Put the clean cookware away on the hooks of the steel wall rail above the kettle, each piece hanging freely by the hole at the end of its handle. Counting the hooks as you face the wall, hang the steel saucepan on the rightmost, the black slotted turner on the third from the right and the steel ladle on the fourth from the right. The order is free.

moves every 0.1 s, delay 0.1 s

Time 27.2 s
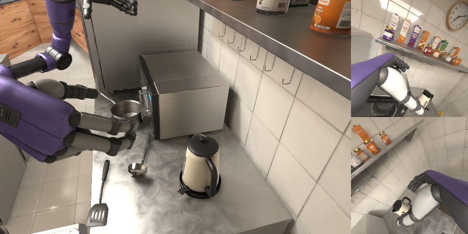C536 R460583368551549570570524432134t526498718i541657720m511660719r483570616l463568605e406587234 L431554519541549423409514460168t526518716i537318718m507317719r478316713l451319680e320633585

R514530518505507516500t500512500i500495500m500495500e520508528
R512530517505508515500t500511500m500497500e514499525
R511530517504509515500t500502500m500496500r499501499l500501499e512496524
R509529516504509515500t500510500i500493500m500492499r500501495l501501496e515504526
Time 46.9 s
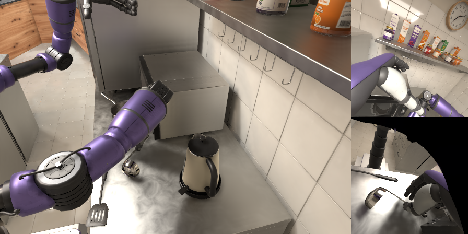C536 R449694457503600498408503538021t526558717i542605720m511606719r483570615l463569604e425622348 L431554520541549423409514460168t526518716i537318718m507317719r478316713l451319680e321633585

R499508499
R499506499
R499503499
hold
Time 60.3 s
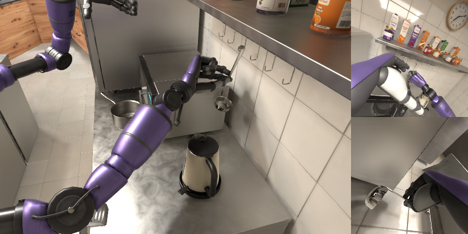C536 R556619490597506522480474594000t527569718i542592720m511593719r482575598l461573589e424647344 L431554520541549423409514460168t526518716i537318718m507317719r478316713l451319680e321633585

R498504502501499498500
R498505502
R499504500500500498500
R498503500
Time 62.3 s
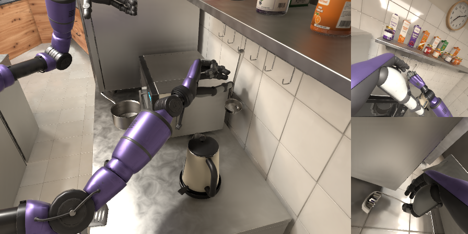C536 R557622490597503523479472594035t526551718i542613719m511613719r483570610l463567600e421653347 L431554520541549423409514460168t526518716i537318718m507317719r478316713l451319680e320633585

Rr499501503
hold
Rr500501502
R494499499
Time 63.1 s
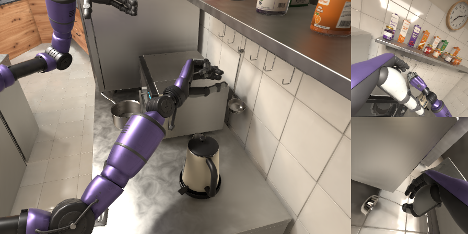C536 R547621487597504524478474594035t527551718i542613719m511613719r483570615l462569604e420661343 L431554520541549423409513460168t526518716i537318718m507317719r478316713l451319680e321633585

R459480476498495510500e516484462
R460482475497494512500e519472457
R461483473497494512500e516473460
R461487471496495512500e512478466
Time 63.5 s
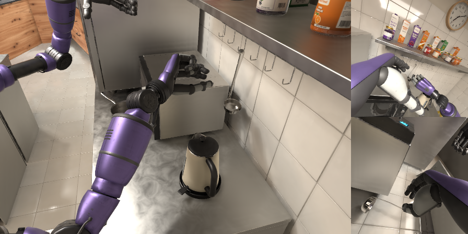C536 R529614476594516530475474593035t526551718i542613719m511613719r483570615l462569604e425661326 L431554520541549423409514460168t526518716i537318718m507317719r478316713l451319680e321633585

R462490469496496511500e508485470
R463491468496497511500e505491477
R463493468496498511500e503495481
R462493468496498511500
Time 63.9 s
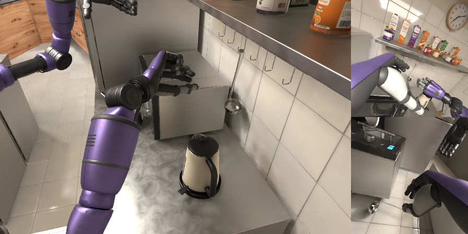C536 R513611462589529534473475593035t526551718i542613719m511613719r483570615l462569604e428657310 L431554520541549423409514460168t526518716i537318718m507317719r478316713l451319680e320633585

R462492468496498511500
R464491468495498511500
R474495479496499509500e503487489
R489497493498500505500
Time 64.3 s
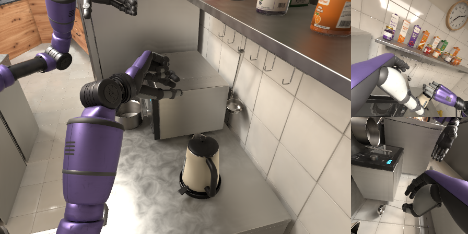C536 R497609449584541536472476593035t526551718i542613719m511613719r483570615l462569604e429655300 L431554520541549423409514460168t526518716i537318718m507317719r478316713l451319680e321633585

hold
hold
hold
hold
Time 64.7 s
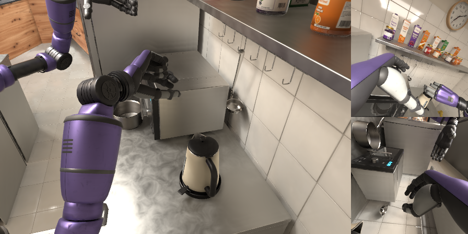C536 R497609448583544535473477593035t526551718i542613719m511613719r483570615l462569604e430653299 L431554520541549423409513460168t526518716i537318718m507317719r478316713l451319680e320633585

R497499498
R498499498
hold
hold
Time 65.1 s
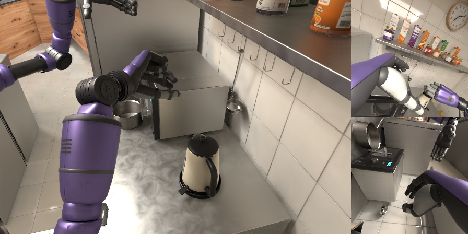C536 R496609448583544535473477593035t526551718i542613719m511613719r483570615l462569604e430652298 L431554520541549423409514460168t526518716i537318718m507317719r478316713l451319680e320633585

R498498500
hold
Rt500499500
Rt499491501i500512503m500505501r500500503
Rt499469504i499535505m499523504r500495521l502495511
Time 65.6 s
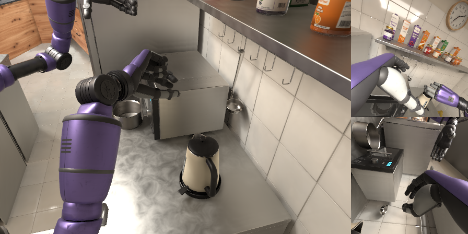C536 R496609448583545535473477594035t526551718i542613719m511613719r483570615l462569604e430652298 L431554520541549423409514460168t526518716i537318718m507317719r478316713l451319680e321633585

Rt500454502i497550502m498543504r496524572l501502549
Rt501443497i495548497m497549502r492580592l494546581
Rt501460495i496529496m497545497r495616566l487598567
Rt500477495i498516496m498528495r500576524l488600526
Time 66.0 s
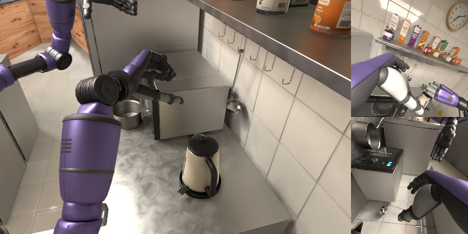C536 R496609448582545535473477593129t526504721i539664723m509655724r479594691l463573659e430652298 L431554520541549423409514460168t526518716i537318718m507317719r478316713l451319680e321633585

Rt500493498i499509497r503531500l495559495
Ri500506498r501513498l500520492
Rl500512494
hold
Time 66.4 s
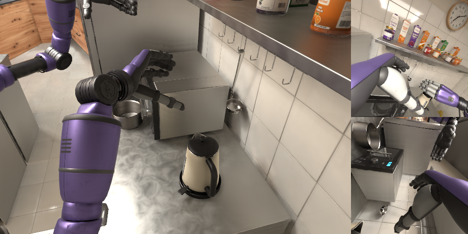C536 R496609448583545535473477593168t526482716i537681718m507682719r479673714l452670686e430652298 L431554520541549423409514460168t526518716i537318718m507317719r478316713l451319680e321633585

hold
hold
Rl499502499
hold
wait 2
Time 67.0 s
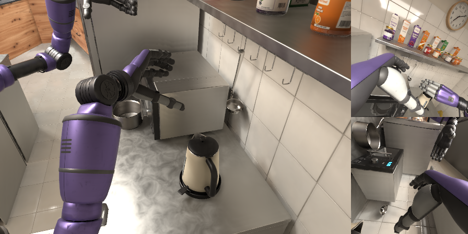C536 R496609448583545535473477593168t526481716i537683718m507683719r478684713l451681680e430652298 L431554520541549423409514460168t526518716i537318718m507317719r478316713l451319680e321633585

hold
hold
hold
hold
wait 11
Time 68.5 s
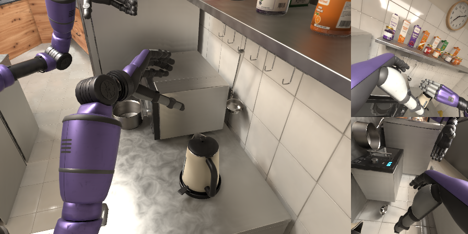C536 R496609448583545535473477593168t526481716i537683718m507683719r478684713l451681680e430652298 L431554520541549423409514460168t526518716i537318718m507317719r478316713l451319680e321633585

hold
hold
hold
hold
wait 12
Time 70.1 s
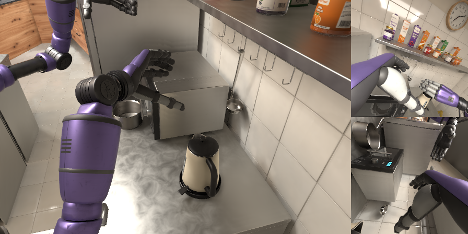C536 R496609448583545535473477593168t526481716i537683718m507683719r478684713l451681680e430652298 L431554520541549423409514460168t526518716i537318718m507317719r478316713l451319680e321633585

hold
hold
hold
hold
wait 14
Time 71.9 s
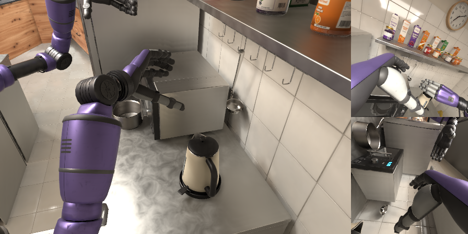C536 R496609448583545535473477593168t526481716i537683718m507683719r478684713l451681680e430652298 L431554520541549423409514460168t526518716i537318718m507317719r478316713l451319680e321633585

hold
hold
hold
hold
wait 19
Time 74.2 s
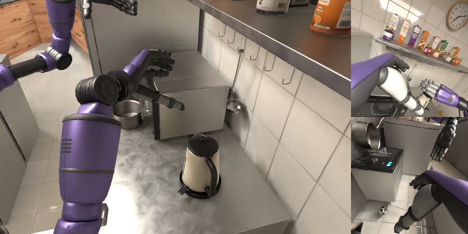C536 R496609448583545535473477593168t526481716i537683718m507683719r478684713l451681680e430652298 L431554520541549423409514460168t526518716i537318718m507317719r478316713l451319680e321633585

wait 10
Li501500500r500502500
Li502500500m501500500r500531501l501510505
Li503500500m503500500r501583481l505554510
Li504499500m504500500r504606430l511603480
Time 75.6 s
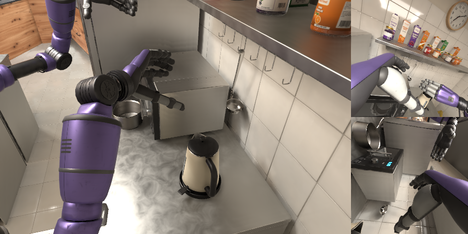C536 R496609448583545535473477593168t526481716i537683718m507683719r478684713l451681680e430652298 L431554520541549423409514460168t526518716i538318718m507317719r478325714l451321681e321633585

Lr503573413l511598430
Lr503526430l507549420
Ll502509452
Ll500496485
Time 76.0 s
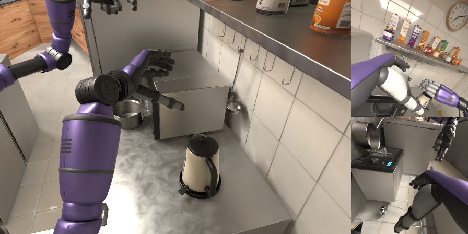C536 R496609448583545535473477593168t526481716i537683718m507683719r478684713l451681680e430652298 L431554520541549423409513460168t526519716i542317718m511317719r482430627l463435623e321633585

Lr500500496l501498494
Ll500499495
R495500497498499499500t500513502i500488502m500491501r500492500l500495503 L499504496503502500500t500493502i500510501m500508500
R490504491493497497500t500517502i500483502m500487501r500488500l501491505 L500516490510506501500t500488501i500515501m500512500
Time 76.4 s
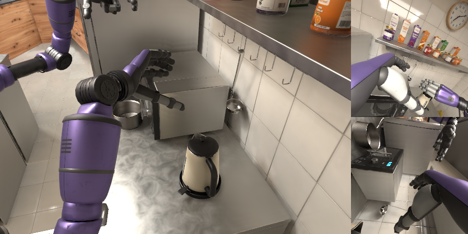C536 R496609448583545535473477594168t526482716i537683718m507682719r478684713l451681680e430652298 L431554520541549423409514460168t526519716i542317718m511317719r482430616l462431606e321633585

R486507486489496496500t500515501m500487501r500488500 L501526485515509501500t500489501i500513500m500512500l501500499
R484508485488496496500t500510500i500490500m500489500r500488500l501491504 L502529482516510501500t500489500i500511500m500512500
R484508486488497497500t500510499i500491499m500489499r500488500l500490504 L501529484516510501500t500489500i500512500m500512500
R484508487488497497500t500510499i500491499m500489499r500488500l500489505 L500528486516510502500t500488500i500513500m500512500
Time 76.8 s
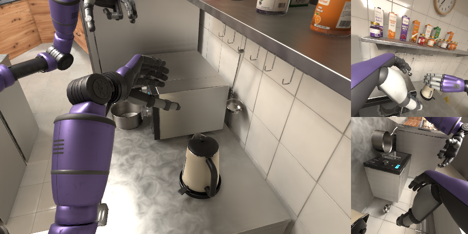C536 R491613442584544532467494594137t527501718i537663720m507666720r478667713l452666687e430648293 L431567514530566431405519477142t527503718i542336719m511334719r482430616l463432605e323633583

R484507486487496497500t500511500i500490500m500488500r500488500l499487503 L499528487515510502500t500489500i500512500m500512500
R484507485487496497500t500512500i500487500m499488500r500488500l499488501 L499528487515511501500t500489500i500512500m500512500
R484508486488497497500t500512500i500487500m499488500r500488500l500488500 L498529489515511501500t500489500i500512500m500512500
R484508487488497498500t500510500i500489500m500488500r500488500l500490500 L497528491515511502500t500490500i500512500m500512500
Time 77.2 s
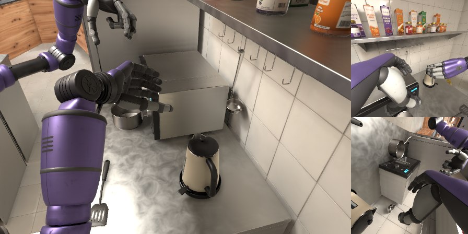C536 R485616436585543530462511592111t527514718i537651720m507652719r478653713l452650692e431642288 L431580510520580443402520495115t527491718i542351719m511348719r482430616l463432605e327632581

R485508486487496498500t500510500i500488500m500488500r500488500l500489500e501486496 L497528492514512502500t500490500i500512500m500512500
R485508485487496497500t500510500i500488500m500488500r500488500l500489500e501486496 L496527492514512502500t500490500i500512500m500512500
R484508486488497497500t500509500i500488500m500488500r500488500l500489500e501488498 L495528493514512502500t500490500i500512500m500512500
R484509486488497497500t500509500i500488500m500488500r500488500l500489500 L495527496514513502500t500490500i500512500m500512500
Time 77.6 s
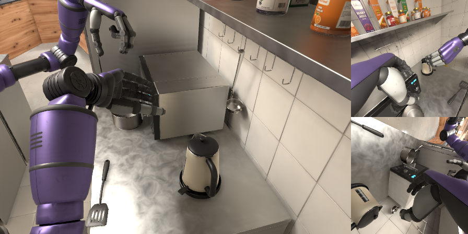C536 R479620430586542527458530586082t527527718i537634719m507637719r478638713l452635691e431636284 L429594507508591460403516518086t527478718i542367719m511363719r482430616l463432605e331631579

R484508487487497497500t500509500i500488500m500488500r500488500l500496500 L495527498513513502500t500490500i500512500m500512500
R484509487487497498500t500509500i500495500m500490500r500490500l500495500 L494526498512513502500t500490500i500505500m500512500e510501493
R486509488488497498500t500510500i500496500m500495500r500495500l500497500 L493527499512514502500t500489500i500505500m500505500e502494499
R486510489488497497500t499500500m501500500r500497500 L493525500512514502500t500489500i500503500m500505500e502493499
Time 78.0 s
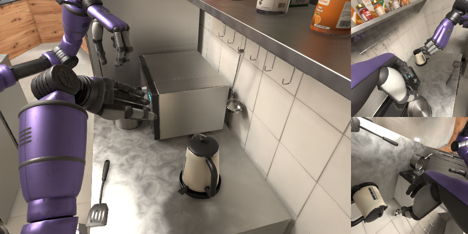C536 R472625423588541524457549575055t527540718i537621719m507620719r478621713l452625691e431630282 L427609507498598481410506542057t527464718i542381719m511381719r482430616l463432605e334631577

R487512490487497497500t500507499i500493499m500498500 L493525501511514502500t500499500i500502500m500502500e503496498
R488512491487497497500t499500500i500499500m499500500 L494525503511515502500t500493498i499506499m500507498r500499497l501500497e502492499
R488513492488497497500t501509498i500497499m500498499 L493525505510515502500t500496500i500501500m500501500r500499500l501500500e499490501
R488514493488497497500t500500501i500503500m500499500 L493523504509515502500t500491499i500503499m500503499r500500498l500500498e500491500
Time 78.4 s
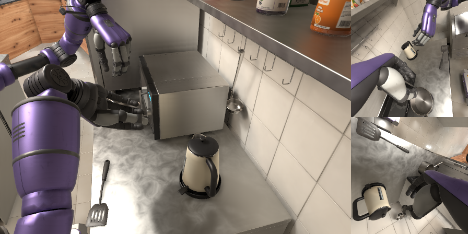C536 R468631419589539522456565562047t526544717i537617719m507619719r478620713l452624691e431626282 L424621510492600501422493562043t527455717i541386719m511386718r482430614l463431603e332626578

R490513493488497497500t500503500i500499500 L493522505509515503500t500501501i500498501m500498501r500500502l500500501e503495498
R489514494488496497500t500506499i500497500m500498500 L493523507509515503500t499500500i500498500r500500501e505494497
R490516494488496497500t500499500i500501500m500501500 L493524507508516503500e503495498
R490514494488497497500m500501500 L492522508507516503500e503492498
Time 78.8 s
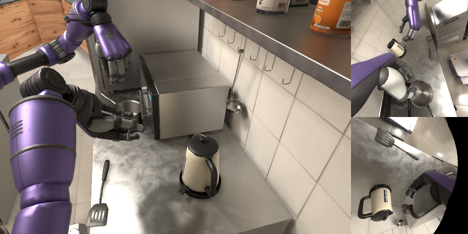C536 R464638415591537520458578547040t527550716i537615719m507617719r478619713l452624691e432623284 L421632514489598518440479577042t526453717i541384719m511385719r483430615l462431604e330622580

R489514494488497497500 L491521508507516504500e504493497
R489515494488497497500 L492521509506516504500e504492497
R490514494488497496500 L494521509506516504500e505491496
R490515493488497497500 L493521510505516504500e506493496
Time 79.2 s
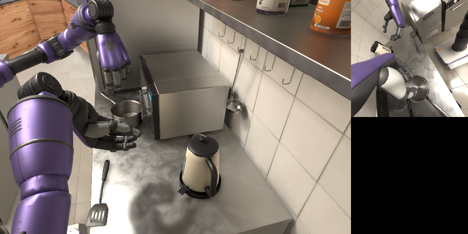C536 R460643413592534519461586532047t526546717i537618719m507619719r478619713l452624691e432620287 L418640518490595530460469586042t526452717i541384719m511384719r483430615l462431604e328617580

R490513494488497497500 L493519511505516504500e507492495
R488517493487497498500 L492521512504517505500e508494495
R491512495489497496500e499484508 L493518512503517505500e509492495
R488517493488497498500e499476505 L491520512503516506500e509495495
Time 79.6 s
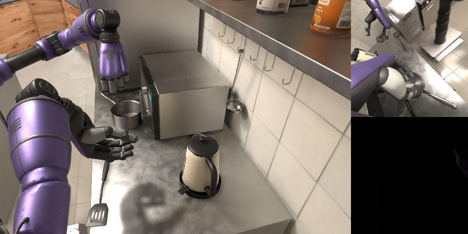C536 R456651410593531518467594511047t526545717i537618719m507619719r478619713l452623691e432617291 L416651524493591541491459591042t526452717i541384719m511384719r483430615l462431604e328612581

R490512494488497497500e497472505 L492518513503517506500
R489515493488497498500e498481507 L491518513502517506500e509487493
R490514493489497498500e498486508 L492519514501517507500e507484494
R490513493489496498500e498483510 L492515515500516507500e507485492
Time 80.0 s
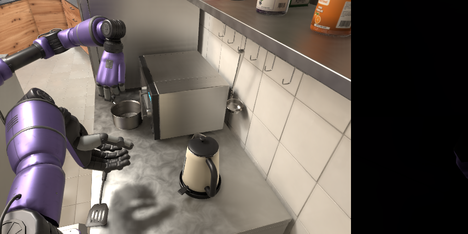C536 R453658407595526518475596492047t526545717i537618719m507619719r478619713l452623691e431604295 L413661531496588546519455587042t526452717i541384719m511384719r483430615l462431604e327609580

R490512494490497500500e497485508 L490517514499516507500e509488493
R495506497495499501500 L490517515499516507500e509488492
L490515515498516507500e511488491
L490513513498515507500e512492491
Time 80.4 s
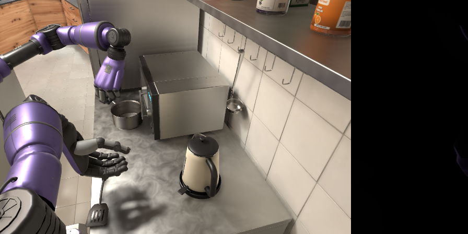C536 R450662405595525518478596481047t526545717i537618719m507619719r478619713l452623691e430596299 L409669538498589545546461579042t526452717i541384719m511384719r483430615l462431604e326601580

L491511512498513507500e513492490
L491511511498510506500e515492489
L494507508499507504500e513492490
L497502503500503502500
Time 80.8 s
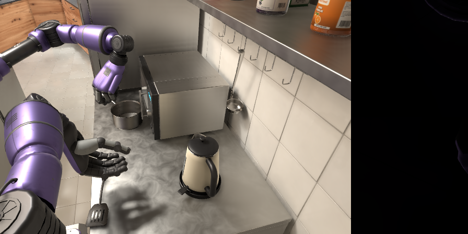C536 R450662405595527518477595481047t526545717i537618719m507619719r478619713l452623691e430597299 L405675543498591542564469570042t526452717i541384719m511384719r483430615l462431604e325596579

hold
hold
hold
hold
